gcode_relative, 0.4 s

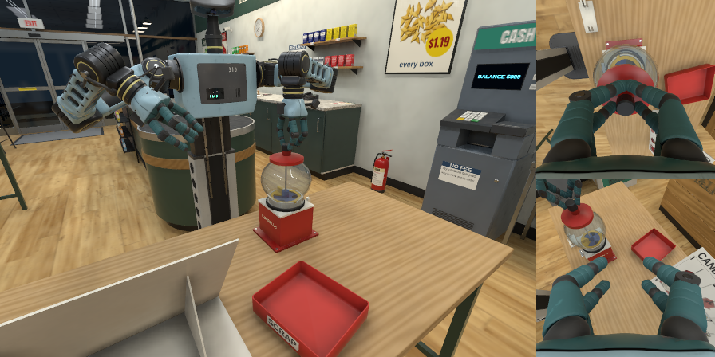R 514 -261 386, 36 64 -68, 87 -49 0, 46, tips 19 -31 131, 19 31 131, -19 31 131, -19 -31 131. L 492 47 317, 0 0 -100, 100 -10 0, 0, tips 19 6 127, 19 -5 126, -19 -20 131, -19 20 131. Base. Camera 1100 -417 519, -78 49 -38, 53 85 -1

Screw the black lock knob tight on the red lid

T1 G91 G1 X0.0 Y0.0 Z0.0 A0.0 B0.0 C0.0 S45.9
T2 G91 G1 X5.4 Y-2.3 Z-0.2 A-0.1 B-0.1 C-16.2 S0.0
T2 M100 (thumb) 0.0 -2.9 -1.9
T2 M100 (index) 0.0 4.0 -4.0
T2 M100 (middle) 0.0 5.0 -4.0
T2 M100 (ring) 0.0 -4.9 -4.9
